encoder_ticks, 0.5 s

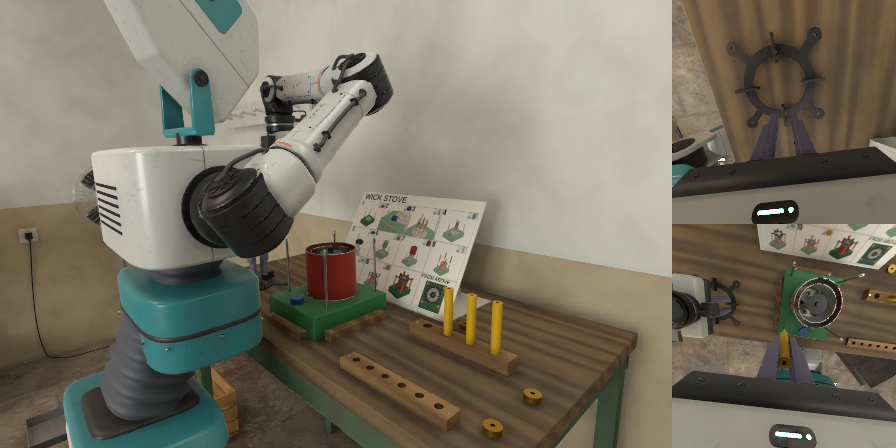R joints 126 -5 -87 82 -55 94 89, 320 105 277, 0 0 -100, 0 -100 0, 16. L joints 108 75 -112 127 91 -83 -37, 348 313 54, 0 0 -100, 100 2 0, 24. Torso joints 320. Base. Camera -178 -694 398, 62 76 -18, 77 -64 -3
3478,1990,1055,2981,1425,3116,3064,16,3273,2897,775,3498,3080,1101,1626,24,320,0,0,2048

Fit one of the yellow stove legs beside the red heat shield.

3457,1994,1037,3016,1407,3083,3079,0,3273,2897,774,3498,3080,1101,1625,24,320,0,0,2048
